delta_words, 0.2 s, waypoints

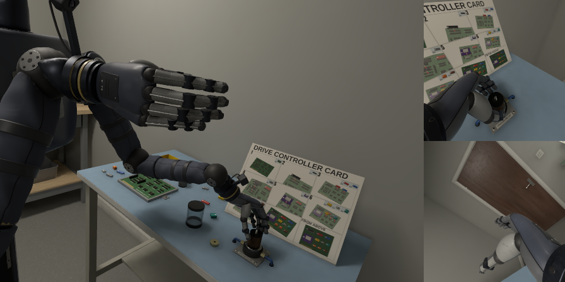R -11 35 378, 91 -2 42, 42 2 -91, 96, tips 15 -12 123, 21 106 124, 4 106 125, -13 107 122, -28 104 102. L 210 490 701, 29 85 -43, -83 0 -56, 51, tips 15 -12 125, 21 -81 126, 4 -77 126, -12 -78 122, -28 -79 110. Camera 567, 4 29 96, 99 -14 0

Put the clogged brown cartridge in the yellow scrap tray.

R right 0 tipaway 0 L down 7 tipaway 0 close 16t500491500i500512500m500506500r500505500l500508500
